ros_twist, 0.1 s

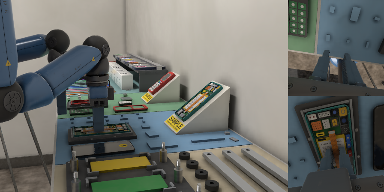R 292 4 24, 0 0 -100, 1 -100 0, 17. L 186 162 39, 0 0 -100, 1 -100 0, 30. Base. Camera 224 -891 314, 22 95 -22, 97 -23 0

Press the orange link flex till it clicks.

right_twist: {linear: {x: 0.000, y: 0.000, z: 0.000}, angular: {x: 0.00, y: 0.00, z: 0.00}}
right_gripper: {position: 0.000}
left_twist: {linear: {x: 0.000, y: 0.000, z: 0.000}, angular: {x: 0.00, y: 0.00, z: 0.00}}
left_gripper: {position: 0.030}
cmd_vel: {linear: {x: 0.000, y: 0.000}, angular: {z: 0.00}}
